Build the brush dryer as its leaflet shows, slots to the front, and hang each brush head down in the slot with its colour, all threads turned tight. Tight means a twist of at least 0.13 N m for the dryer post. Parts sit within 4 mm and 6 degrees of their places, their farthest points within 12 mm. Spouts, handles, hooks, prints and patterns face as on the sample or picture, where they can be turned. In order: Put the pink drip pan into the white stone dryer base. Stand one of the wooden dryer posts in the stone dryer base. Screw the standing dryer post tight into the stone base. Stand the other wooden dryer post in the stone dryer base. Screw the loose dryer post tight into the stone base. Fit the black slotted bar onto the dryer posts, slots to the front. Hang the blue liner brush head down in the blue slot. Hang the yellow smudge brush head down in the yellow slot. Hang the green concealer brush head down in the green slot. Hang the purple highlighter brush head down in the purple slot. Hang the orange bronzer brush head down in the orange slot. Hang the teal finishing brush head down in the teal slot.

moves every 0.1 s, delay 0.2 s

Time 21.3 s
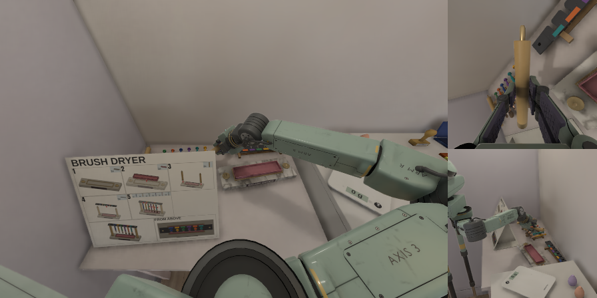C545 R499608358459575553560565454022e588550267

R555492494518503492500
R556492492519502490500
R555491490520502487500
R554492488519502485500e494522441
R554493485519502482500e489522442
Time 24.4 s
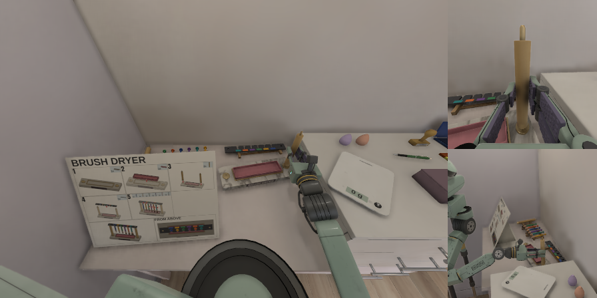C545 R572608351508511599600500492022e571627204

R500500499500500500523
hold
R500499500
hold
R500500500
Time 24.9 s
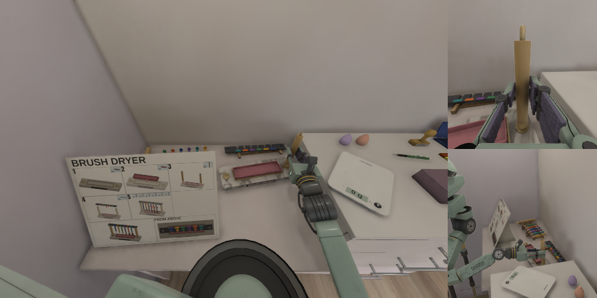C545 R572608351508511599600500492029e571627204

hold
R500499500
R500496501495500500500
R500492501489500501500
R500486501483500502500
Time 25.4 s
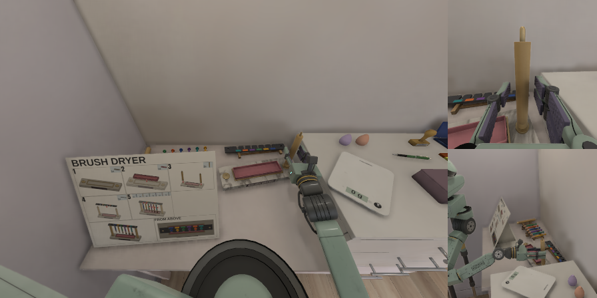C545 R572608351508512599600500492045e571627204

R500482501479500502500e541429518
R500482502476500501500
R500483502475500501500
R500486501476500502500
R500489501476500502500
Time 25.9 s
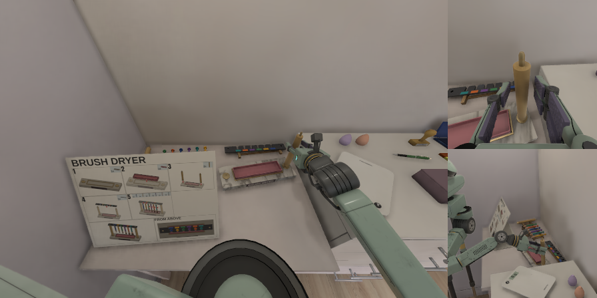C545 R572600352507545589600500492045e588599211

R500491501476500502500
R500490501475500502500
R500491500475499502500
R499492500475497501500
R499492501476491499500
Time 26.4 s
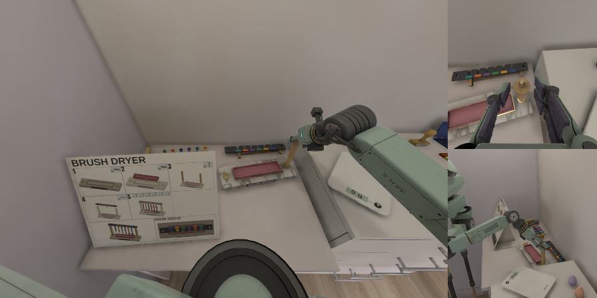C545 R572594352505580560600500492045e594566228

R499493501476485498500
R500496501477479497500
R500498501478476496500
R501498501480470495500
R501497501483464495500
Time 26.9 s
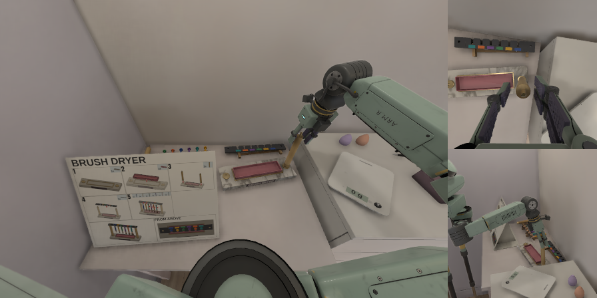C545 R572591353498598521598498518045e592550251

R500498500490455496500
R500500500496447498486
R501501500499445499500
R500500500500448500500e501505502
R500500500500460500500e499495498
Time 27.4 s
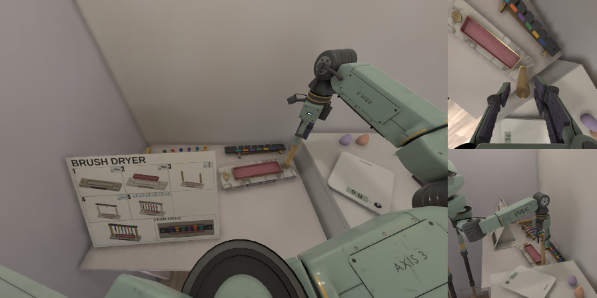C545 R572590353499600500556501583043e588550266

R500500500501473500486
R500500500501485500500
R500500500500493500500
hold
hold
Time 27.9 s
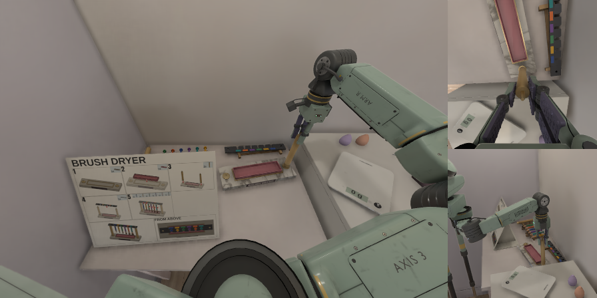C545 R572590353500600500504500600023e589550267

R500500500500500500495
hold
R500500500500507500500
R500500500500519500500
R500500500500534500500
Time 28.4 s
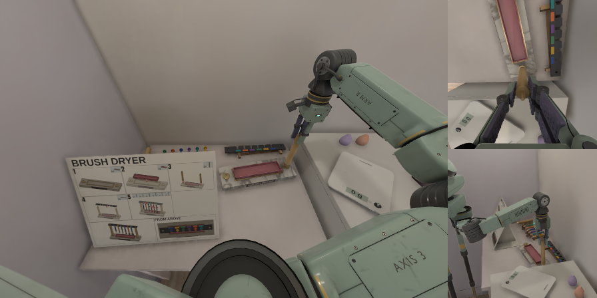C545 R572590353500600500504500600022e589551267

R500500500499549500500
R500500500499557500500
R500500499499560500500
R500500499499561500500
R500500499499561500500e497493499
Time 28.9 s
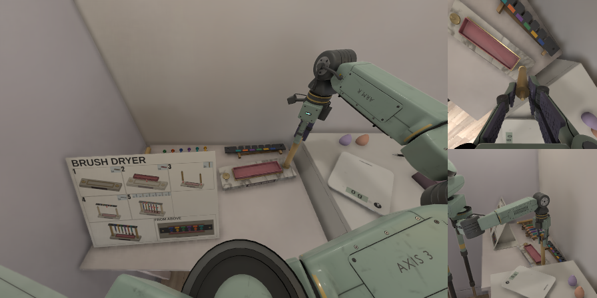C545 R572590353500600500574500568022e587546265

R500500499499561500500
R500500499499562500500e500500501
R500500499499562500500e500500501
R500500499499560500500e500500501
R500500499500561500500e500501501
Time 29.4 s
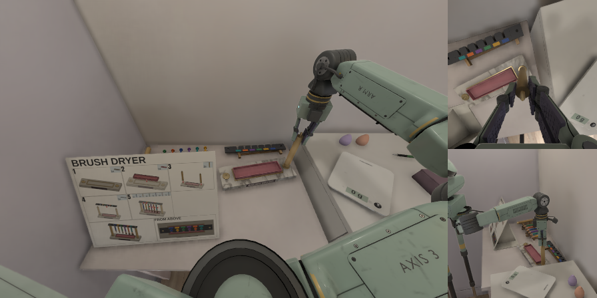C545 R572590353500600500593500463022e586542264

R500500499500561500500
R500500499500562500500e500501502
R500500499500562500500e501502501
R500500500500560500500e502506501
R499500500500560500500
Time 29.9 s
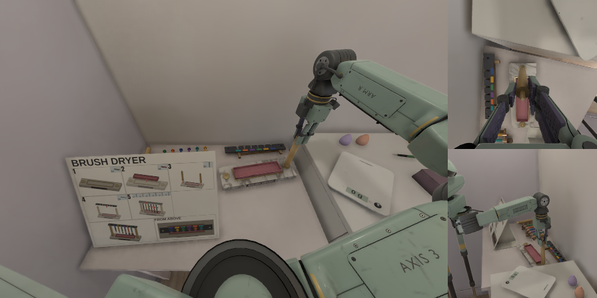C545 R572590353500600500508500400022e586541264

R499500500500554500500
R500500500500544500500e496490499
R500500500500521500510
R499500500500491500509
R499500500500465500500
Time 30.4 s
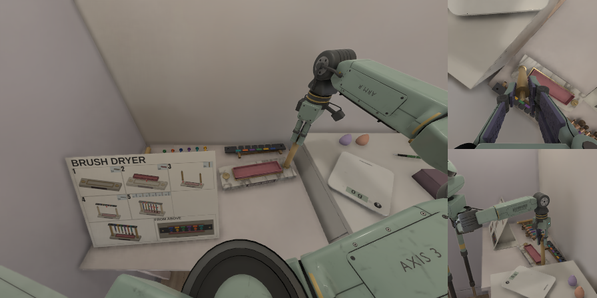C545 R572590353500600500426500433022e585539264

R500500500500449500500
R501500500500441500500
R500500500500439500500
R500501500500440500500
R500500500500439500500
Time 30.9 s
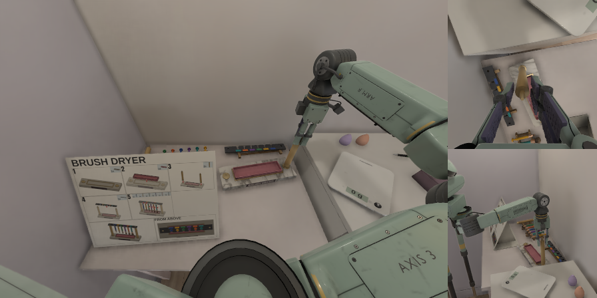C545 R572590353500600500492500400031e587544265

R500500500500439500500
R500500500500439500500
R500501500500439500500e500501502
R500500500500439500500
R500499500500439500500e500500500
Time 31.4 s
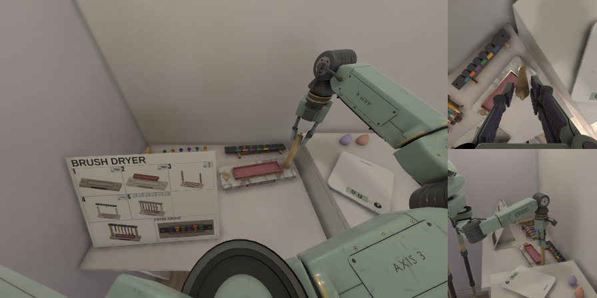C545 R572590353500600500586500448031e589551267

R500500500500439500500e500499500
R500501500500438500500
R500500500500439500500e500500499
R500500500500439500500e499497499
R500499500500438500500
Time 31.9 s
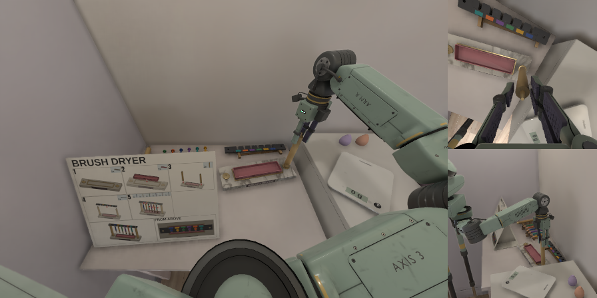C545 R572591353500600500584500554031e589552267

R500500500500438500500e500500500
R500501500500439500500e500499499
R500500499500439500500
R500500500500440500500e499497500
R500500501500438500500
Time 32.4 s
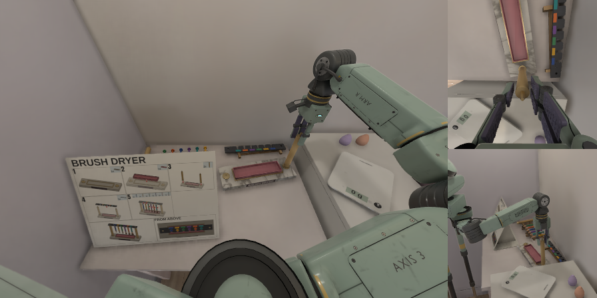C545 R572590353500600500489500599031e589551267

R500499500500439500500e500501501
R500500500500444500500e499496499
R500501500500455500500
R500500500500468500487
R500500500500483500500
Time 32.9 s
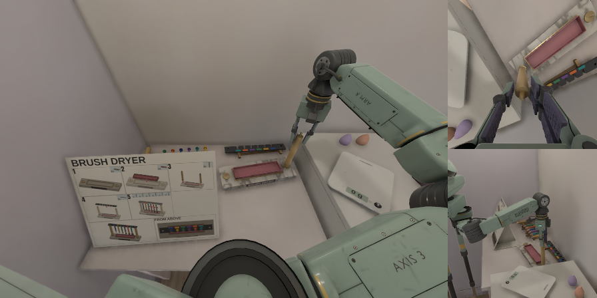C545 R572590353500600500408500540031e589551267

R500500500500494500500
hold
hold
hold
R500500500500500500495
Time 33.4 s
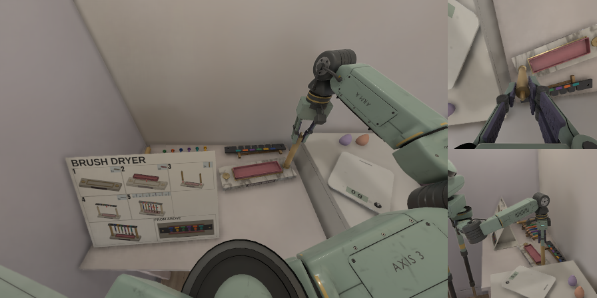C545 R572590353500600500402500517023e589552267

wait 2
R500500500500516500500
R499500500500533500500e497488497
R499500500500547500500
R500500500500555500500
R500500500500560500500
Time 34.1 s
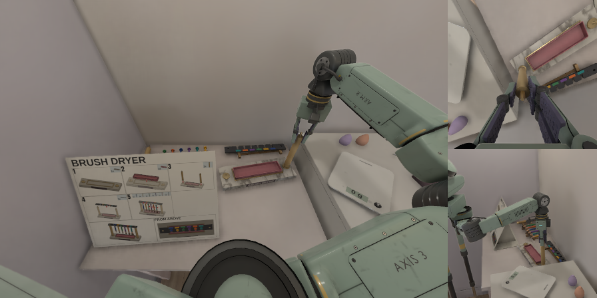C545 R572590353500600500412500547022e588550267

R500500500500561500500
R500500500500561500500
R500500500500561500500e499497499
R500500500500562500500
R500500500500561500500e500501501
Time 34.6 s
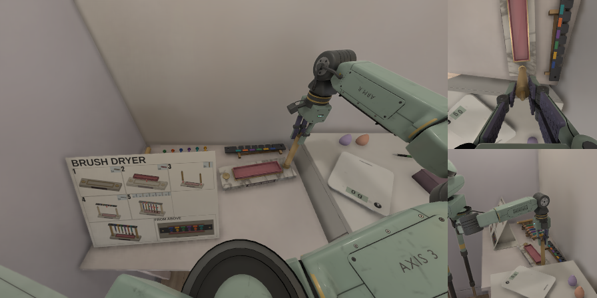C545 R572590353500600500500500600022e586542265

R500500500500562500500e500500500
R500500500500562500500e500500501
R500500500500563500500e500499501
R500500500499561500500e499498500
R500500500499561500500e500501501
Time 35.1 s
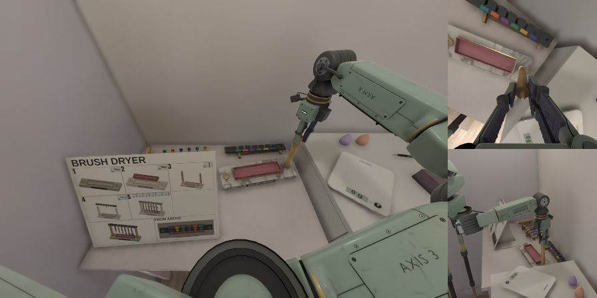C545 R572591353500600500590500544022e586542264

R500500500500561500500
R500500500500561500500e500501500
R500500500500562500500e500500500
R500500500500562500500e502505501
R500500499500561500500
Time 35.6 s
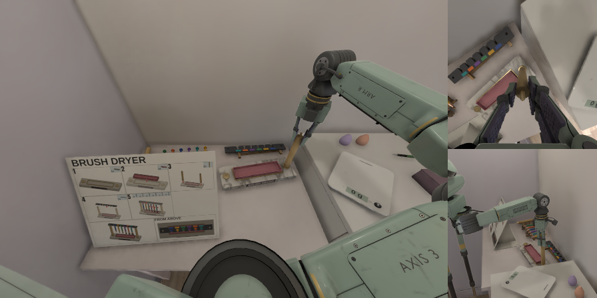C545 R572590353500600500579500439022e586541264

R500500499500562500500e501502501
R500500500500561500500e500501502
R500500500500562500500e500501501
R500500500500559500500e500501500
R500500500500551500500
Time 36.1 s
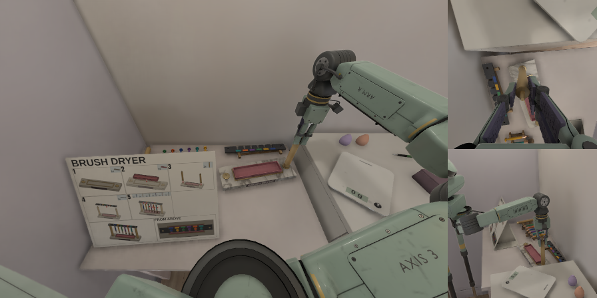C545 R572591353500600500479500402022e586542265

R500500500500539500510
R499500500500508500509
R499500500500479500500
R500500500500456500500
R500500499500444500500
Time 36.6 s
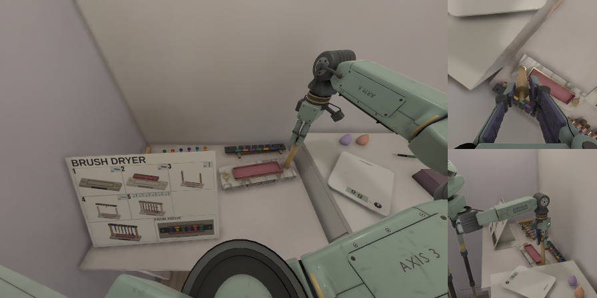C545 R572590353500600500431500428029e585540264

R500500500500440500500e507519504
R500501500500439500500
R500501500500438500500
R500500500500438500500
R500500500500439500500e500503502
